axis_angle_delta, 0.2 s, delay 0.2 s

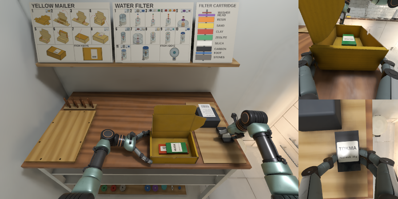R 571 -444 904, 27 0 -96, 0 -100 0, 52, tips 0 -35 145, 12 34 146, -12 35 146. L 510 -10 899, -3 -96 -28, -100 3 0, 126, tips 0 84 140, 12 -81 142, -12 -79 143. Base. Head 0 41. Camera 139 -1 1563, 75 0 -66, 0 -100 0

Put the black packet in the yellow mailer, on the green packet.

right position: -2.9 1.9 5.3; rotation: -0.04 -0.14 0.99 22.3; gripper: 3.8; thumb: 0.0 1.7 -0.4; index: 0.0 -1.4 -0.3; middle: 0.0 -1.5 -0.3
left position: 0.0 0.0 0.0; rotation: -0.13 0.99 0.06 0.1; thumb: 0.0 -3.0 1.0; index: 0.0 1.4 0.5; middle: 0.0 2.9 0.8
base: 0.0 0.0 0.0
